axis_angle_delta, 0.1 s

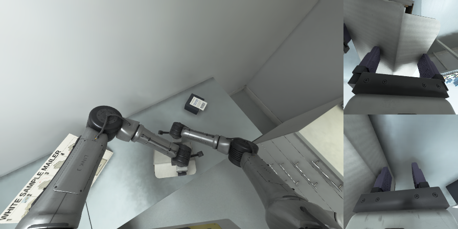R 420 -58 63, 1 -1 -100, 100 -1 1, 50. L 245 -56 179, -16 0 -99, -99 1 16, 92. Base. Head -6 66. Camera 219 -6 912, 40 -4 -91, -11 -99 0

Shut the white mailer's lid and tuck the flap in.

right position: 0.0 0.0 0.0
left position: 0.0 0.0 -0.3; rotation: 0.06 -1.00 0.00 3.1; gripper: 8.9
base: 0.0 0.0 0.0
head: 0.1 -0.1
